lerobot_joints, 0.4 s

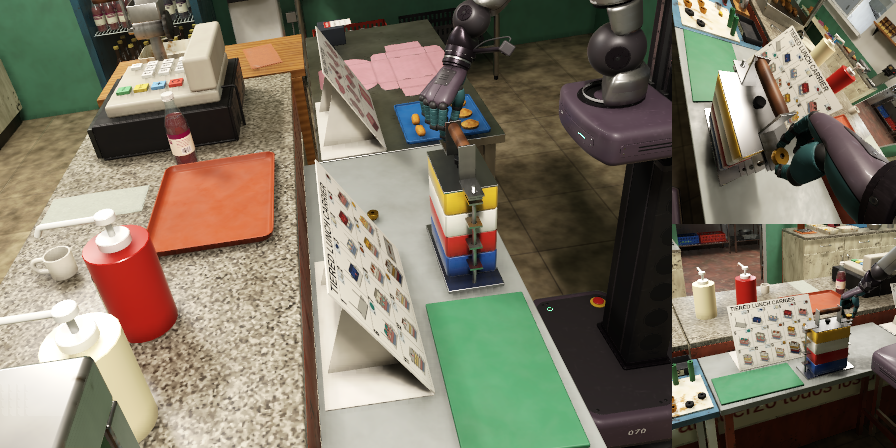R joints 22 9 21 125 51 29 -87, 441 74 252, 0 0 -100, 74 67 0, 11, tips 8 26 125, 20 60 125, 6 45 69, -10 42 62, -21 41 56. Torso joints 757. Base. Camera 688 1254 872, 1 -83 -56, -99 7 -13
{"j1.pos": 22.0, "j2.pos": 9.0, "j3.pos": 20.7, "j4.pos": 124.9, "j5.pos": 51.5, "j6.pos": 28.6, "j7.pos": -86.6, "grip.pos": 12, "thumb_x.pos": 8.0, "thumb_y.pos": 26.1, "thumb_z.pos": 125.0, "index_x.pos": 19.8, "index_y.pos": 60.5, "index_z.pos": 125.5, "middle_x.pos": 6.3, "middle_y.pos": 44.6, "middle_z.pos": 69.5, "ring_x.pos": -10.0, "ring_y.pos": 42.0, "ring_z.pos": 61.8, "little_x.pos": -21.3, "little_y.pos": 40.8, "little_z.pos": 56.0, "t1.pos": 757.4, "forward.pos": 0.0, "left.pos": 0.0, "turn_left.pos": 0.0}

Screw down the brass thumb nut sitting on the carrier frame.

{"j1.pos": 22.0, "j2.pos": 8.9, "j3.pos": 20.6, "j4.pos": 124.9, "j5.pos": 51.4, "j6.pos": 28.5, "j7.pos": -86.5, "grip.pos": 16, "thumb_x.pos": 14.6, "thumb_y.pos": 22.4, "thumb_z.pos": 125.1, "index_x.pos": 15.3, "index_y.pos": 65.5, "index_z.pos": 125.4, "middle_x.pos": 6.3, "middle_y.pos": 44.5, "middle_z.pos": 68.6, "ring_x.pos": -10.0, "ring_y.pos": 42.0, "ring_z.pos": 62.0, "little_x.pos": -21.0, "little_y.pos": 40.9, "little_z.pos": 56.0, "t1.pos": 757.4, "forward.pos": -0.2, "left.pos": 0.0, "turn_left.pos": 0.0}
